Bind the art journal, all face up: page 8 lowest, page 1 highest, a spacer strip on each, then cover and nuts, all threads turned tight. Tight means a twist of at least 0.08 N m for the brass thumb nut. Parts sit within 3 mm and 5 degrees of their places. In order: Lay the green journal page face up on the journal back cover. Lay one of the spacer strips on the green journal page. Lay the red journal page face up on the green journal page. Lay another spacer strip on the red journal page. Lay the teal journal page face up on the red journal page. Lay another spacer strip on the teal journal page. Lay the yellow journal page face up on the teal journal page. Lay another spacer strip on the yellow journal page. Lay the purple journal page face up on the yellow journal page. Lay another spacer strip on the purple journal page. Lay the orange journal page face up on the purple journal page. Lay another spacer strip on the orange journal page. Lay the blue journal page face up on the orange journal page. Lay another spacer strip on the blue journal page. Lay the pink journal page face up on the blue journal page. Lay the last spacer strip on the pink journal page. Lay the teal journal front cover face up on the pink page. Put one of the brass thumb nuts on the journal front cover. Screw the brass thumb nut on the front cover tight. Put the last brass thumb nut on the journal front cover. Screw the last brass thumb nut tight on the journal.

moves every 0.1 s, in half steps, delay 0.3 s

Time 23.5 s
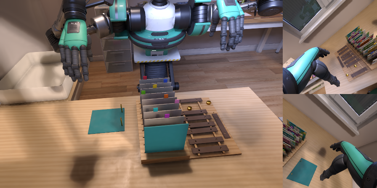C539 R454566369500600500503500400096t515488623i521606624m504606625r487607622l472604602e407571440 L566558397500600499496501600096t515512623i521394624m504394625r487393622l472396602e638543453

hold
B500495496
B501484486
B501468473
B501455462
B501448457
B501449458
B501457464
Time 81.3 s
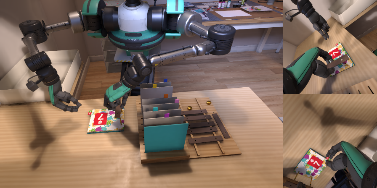C539 R426618381574567503433574498011t514534625i523560626m506560625r490541562l479539556e370566457 L472618378499600501599501510017t515469624i524438626m506437625r490457556l478458551e573565410

Rr500500502 L502500502
Rr500500502 L509510502498500502500
L513522501e516504507
Rr500499501 L510526500
L504520501
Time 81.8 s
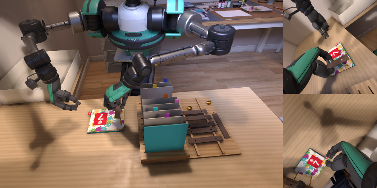C539 R426618381574567503433574498011t514534624i523560626m506560625r490541565l478539559e370566457 L472619378498600501599502510017t515469624i524438626m506437625r490457556l478458551e574565410

R500498500 L500516502
L500514502t501487496i499509497
L500510500
L500508500
L500508500
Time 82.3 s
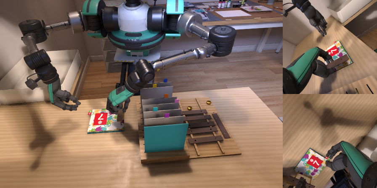C539 R426618381574567503433574498011t514534624i523560626m506560625r490540566l478539559e370566457 L473624378498600501599502510017t515469624i524438626m506437625r490457556l478458551e575567410

L498510500
L500508498
L502504498
L504500499
L505500503
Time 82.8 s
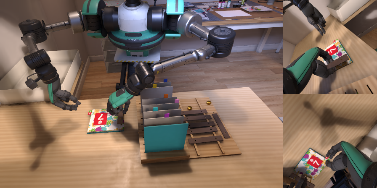C539 R426618381574567503433574498011t514534624i523560626m506560625r490540566l478539559e370566457 L473626378498600501599502510017t514470624i524438626m506437625r490457556l478458551e574568410

L501500504
L499502504
L496502501
hold
hold
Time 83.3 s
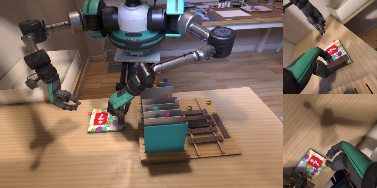C539 R426618381574567503433574498011t514534624i523560626m506560625r490540566l478539559e370566457 L474627378498600501599502510017t514470624i524439626m506437625r490457556l478458551e575568411

L500500500
hold
hold
L500506500499500494500
L498512498499500488500
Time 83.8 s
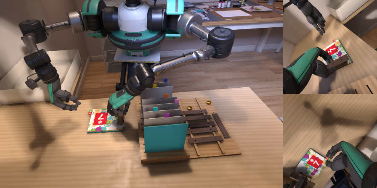C539 R426618381574567503433574498011t514534624i523560626m506560625r490540566l478539559e370566457 L473627378498600501599502510017t514470624i524439625m506437625r490457556l478458551e575569410

L496518499501500484500
L496520501500500482500
L498520500501500484500
L498516500500500490500
L500510502t503486496i499508497
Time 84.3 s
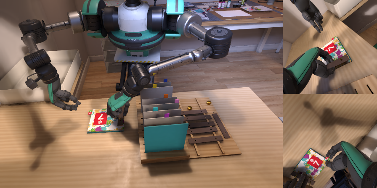C539 R426618381574567503433574498011t514534624i523560626m506560625r490540566l478539559e370566457 L473631378508600501599492510017t514470624i524439625m506437625r490457556l478458551e570568408

L500504502500500498500
hold
L500500500
Lt502490497i499506498m500504499
Lt500496500i500502500m500501500
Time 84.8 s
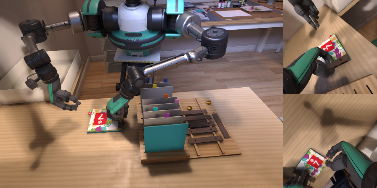C539 R426618381574567503433574498011t514534624i523560626m506560625r490540566l478539559e370566457 L473633378513599501599487510017t515470624i525439625m506437625r490457556l478458551e567567408

Lt500501500i500499500m500499500
Lt500501500i500499500m500499500
Lt500502500i500498500m500498500
Lt500502500i500497500m500497500
hold
Li500496500m500499500
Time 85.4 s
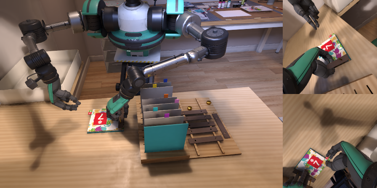C539 R426618381574567503433574498011t514534624i523560626m506560625r490540566l478539559e370566457 L473633378513599501599487510021t515472624i525437625m506435625r490457556l478458551e567567408

hold
Lm500501500
hold
hold
L500498500i500498501
